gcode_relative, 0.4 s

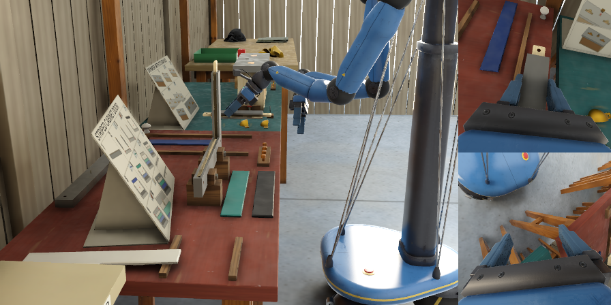R 341 -221 0, 8 56 -83, 19 81 56, 94. L 614 -95 93, 71 0 -71, 0 -100 0, 49. Base. Camera 403 1893 555, 10 -95 -30, -99 -10 -1

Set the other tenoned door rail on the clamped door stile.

T2 G91 G1 X1.9 Y3.9 Z1.9 A-0.4 B0.1 C1.0 S39.3
